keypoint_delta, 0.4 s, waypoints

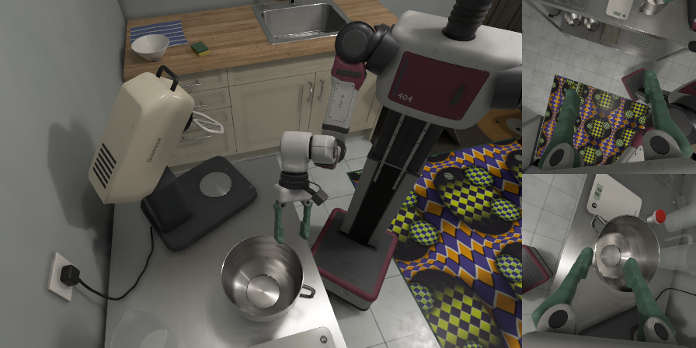R 58 659 345, -3 80 -60, -93 -25 -27, 50. L 578 290 345, -34 90 -29, -71 -5 70, 100. Camera 878, -2 78 63, 100 2 0

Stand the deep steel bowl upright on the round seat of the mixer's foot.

R503531484530496509528514503 L500500500
